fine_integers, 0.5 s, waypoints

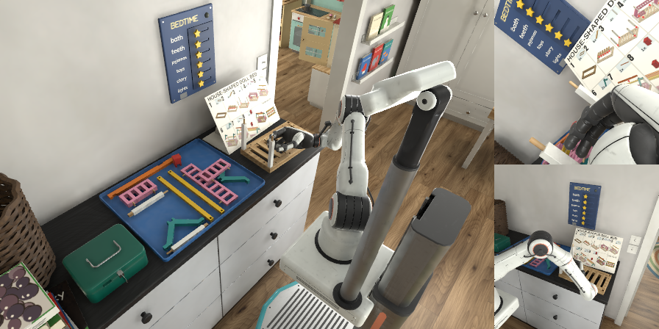R 527 -222 140, 9 100 -1, 100 -9 3, 24, tips 21 44 176, 33 89 178, 9 90 178, -15 57 94, -30 55 84. Base. Camera -155 760 1086, 49 -57 -67, -75 -66 2
52653,-22217,13998,-12757,-11933,-12883,2435,2122,4376,17647,3322,8916,17776,921,8967,17808,-1450,5737,9355,-3042,5528,8407,0,0,0

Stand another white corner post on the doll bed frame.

52462,-24162,14562,-12749,-11935,-12865,2444,2145,4439,17649,3323,8936,17777,873,8933,17804,-1459,5732,9363,-3005,5545,8412,4,3,1
